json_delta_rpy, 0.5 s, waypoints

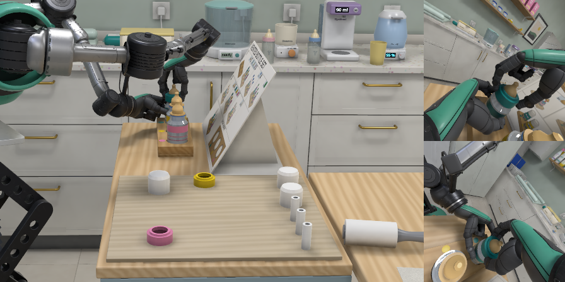R 562 -44 115, 1 1 -100, -22 98 0, 46, tips 16 17 124, 24 78 125, 6 78 125, -10 40 64, -21 39 57. L 558 -41 65, 80 -48 -36, -51 -86 -1, 49, tips 16 -15 124, 24 -80 125, 6 -79 125, -10 -43 56, -22 -42 51. Base. Camera -542 -1703 642, 57 76 -32, 80 -59 2

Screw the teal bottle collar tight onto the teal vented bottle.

{"right": {"position": {"x": 0.0, "y": -0.5, "z": -0.7}, "rotation": {"roll": -0.2, "pitch": 0.1, "yaw": -33.2}, "grip": 0.32, "thumb": {"thumb_x": 1.0, "thumb_y": 21.0, "thumb_z": -4.0}, "index": {"index_x": -1.0, "index_y": -13.0, "index_z": -2.0}, "middle": {"middle_x": 0.0, "middle_y": -12.0, "middle_z": -3.0}, "ring": {"ring_x": 0.1, "ring_y": 0.0, "ring_z": -5.5}, "little": {"little_x": 0.4, "little_y": 0.8, "little_z": -4.6}}, "left": {"position": {"x": 0.4, "y": -0.3, "z": 0.0}, "rotation": {"roll": -0.5, "pitch": 0.4, "yaw": -0.1}, "grip": 0.36, "thumb": {"thumb_x": 1.8, "thumb_y": -26.9, "thumb_z": -5.9}, "index": {"index_x": -1.3, "index_y": 13.9, "index_z": -2.1}, "middle": {"middle_x": 0.0, "middle_y": 13.0, "middle_z": -3.3}, "ring": {"ring_x": 0.2, "ring_y": 0.5, "ring_z": 0.1}, "little": {"little_x": 0.4, "little_y": 0.0, "little_z": 0.0}}, "base": {"forward": -0.1, "left": 0.1, "turn_left": 0.0}}
